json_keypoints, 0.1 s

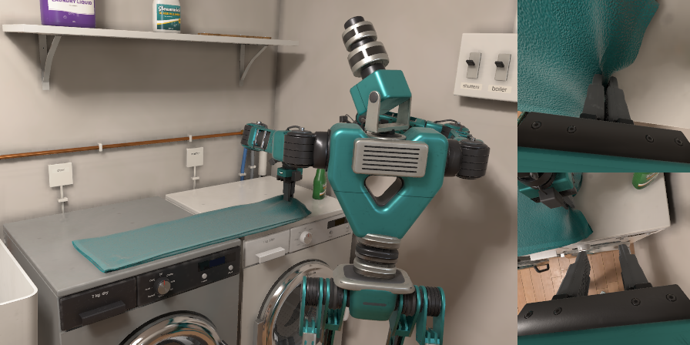R 517 71 228, 33 33 -88, 70 -71 0, 42. L 573 254 55, 0 0 -100, 71 -70 0, 8. Camera -1232 241 627, 96 7 -26, 9 -100 4
{"right": {"points": [476.7, 30.5, 333.5, 494.9, 92.6, 227.8, 538.7, 48.4, 227.6]}, "left": {"points": [573.4, 253.5, 174.5, 583.4, 243.7, 54.5, 563.4, 263.5, 54.6]}}

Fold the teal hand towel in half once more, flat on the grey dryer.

{"right": {"points": [476.6, 30.5, 333.4, 494.9, 92.6, 227.7, 538.6, 48.4, 227.6]}, "left": {"points": [571.2, 255.9, 178.1, 580.1, 247.2, 58.1, 562.4, 264.7, 58.1]}}
